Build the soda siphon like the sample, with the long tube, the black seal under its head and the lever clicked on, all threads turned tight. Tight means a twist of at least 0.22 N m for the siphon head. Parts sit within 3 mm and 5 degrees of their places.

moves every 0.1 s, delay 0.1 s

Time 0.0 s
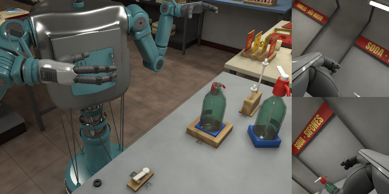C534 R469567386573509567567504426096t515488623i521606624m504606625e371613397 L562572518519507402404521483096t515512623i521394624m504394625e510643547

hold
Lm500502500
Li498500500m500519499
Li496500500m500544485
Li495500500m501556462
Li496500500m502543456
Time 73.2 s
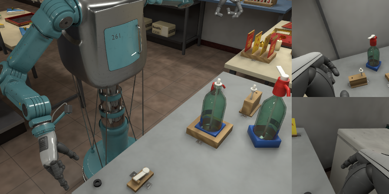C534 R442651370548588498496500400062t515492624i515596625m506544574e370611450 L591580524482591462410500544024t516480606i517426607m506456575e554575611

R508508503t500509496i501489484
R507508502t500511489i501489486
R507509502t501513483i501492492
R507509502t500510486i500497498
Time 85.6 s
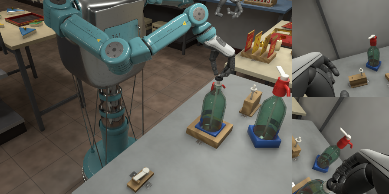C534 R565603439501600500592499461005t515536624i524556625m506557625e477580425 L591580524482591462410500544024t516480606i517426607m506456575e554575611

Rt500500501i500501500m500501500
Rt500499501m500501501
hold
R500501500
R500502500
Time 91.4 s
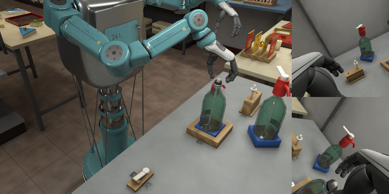C534 R566606439503600500592497462040t516520623i524574625m507575625e477583426 L591598523483595474422504562068t515496625i524413626m506412626e551584610

R476499478505512495500m500499500 L499549497506517493500t500499500i500504500m500502500
R470512473507515494500 L499548497506516493500i500501500
R467521471507517494500 L499549497506516493500t500497500i500502500
R466524471507518493500 L500549497507516493500t500494500m500502500
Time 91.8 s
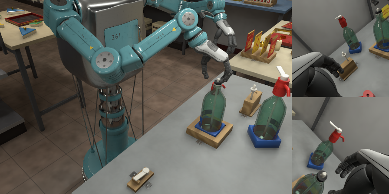C534 R557605432510599505585494448039t515520624i524574625m507574625e468588420 L591619523488598485440505580065t515495625i524415626m506415626e548590610

R466523471507517493500e457525485 L500547497507516493500t500500499m501500500
R466524472508517493500e456522488 L500545497506516493500t500501500
R466524472508517493500 L499539498505513495500t500499500m500499500
R466524472507517493500 L500529499503509496500t500498500
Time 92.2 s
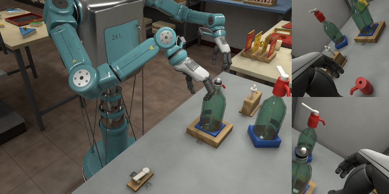C534 R543615420523597512569493428039t515520624i524574625m507574625e450599414 L591639522496600496460502592062t515493624i524415626m507416626e547595607

R466523471507517493500 L500517500502506497500
R466524471507517494500 L500507500
R467524472507517494500
R468523473507517493500
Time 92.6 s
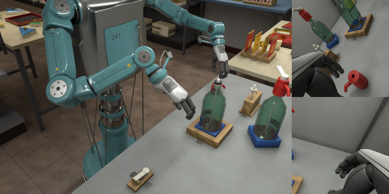C534 R529624409536592515548495412039t515520624i524574625m507574625e432607414 L591647522500600500470500595060t515491624i524415626m506415626e547598605

R471520477506515494500e464506503
R479515483504511496500
R488509490502506498500
R495504495501503499500
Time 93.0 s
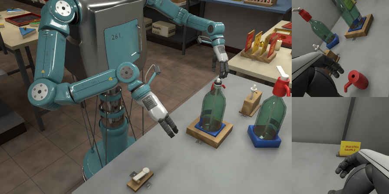C534 R518632399547587514528500404039t515520624i524574625m507574625e417610415 L591647522500600500470500595060t515491624i524415626m506415626e547598605

hold
hold
hold
L498504494
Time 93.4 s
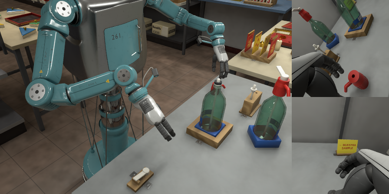C534 R517633398548587513526500403039t515520624i524574625m507574625e416610416 L591647522500600500469500595060t515491624i524415626m506415626e547598605

L497510488
L496516483
L495521482
L496523486
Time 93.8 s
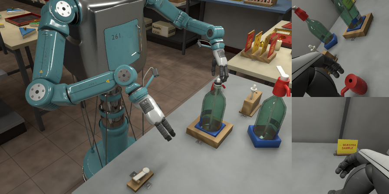C534 R517633398548587513526500403039t515520624i524574625m507574625e416610416 L590652516500600500469500595060t515491624i524415626m506415626e547601602

L498522492
L499520497
L500519499
L499517499
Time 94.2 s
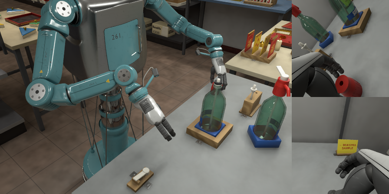C534 R517633398548587513526500403039t515520624i524574625m507574625e416610416 L589661513500600500469500595060t515491624i524415626m506415626e545607597

L499514499
hold
L500502500
L500500500
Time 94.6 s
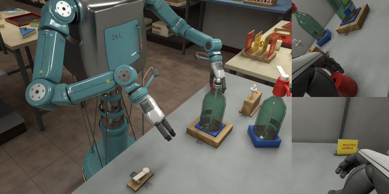C534 R517633398548587513526500403039t515520624i524574625m507574625e416610416 L589666513500600500469500595060t515491624i524415626m506415626e544609596

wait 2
Lt500495500i500504500m500505500
L500499500
Lt500495500i500504500m500505500
L501500500t500496500i500505500m500505500
Lt500496500i500505500m500506500
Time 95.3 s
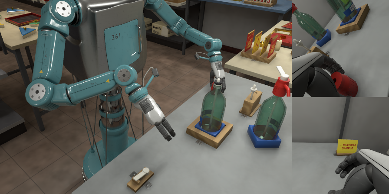C534 R517633398548587513526500403039t515520624i524574625m507574625e416610416 L589666513500600500469500595051t515486624i524419626m506420626e544609596

L500501500t500496500i500505500m500506500
Lt500496500i500506500m500506500
Lt500496500i500506500m500506500
Lt500496500i500506500m500506500
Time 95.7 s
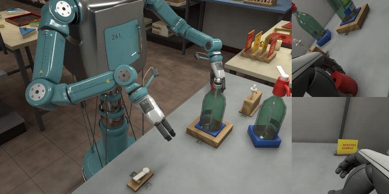C534 R517633398548587513526500403039t515520624i524574625m507574625e416610416 L589666513500600500469500595040t515482624i524426626m506428626e544609596

Lt500501500i500506500m500501500
Lt500499500i500502500m500502499
Lt501489498i499504499m500505498
Lt501479496i499507498m500509497
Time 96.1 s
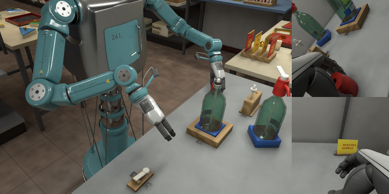C534 R517633398548587513526500403039t515520624i524574625m507574625e416610416 L589666513500600500469500595037t515482625i524430626m506430625e544609596

Lt502474494i499511497m500511496
Lm500512496
Lt502476494i498513497m499513496
hold
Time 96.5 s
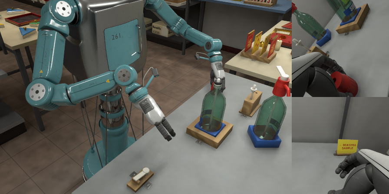C534 R517633398548587513526500403039t515520624i524574625m507574625e416610416 L589666513500600500469500595034t515480624i524430626m507430625e544609596

L500496500
L500488500
L500479499
L500473497500499500500
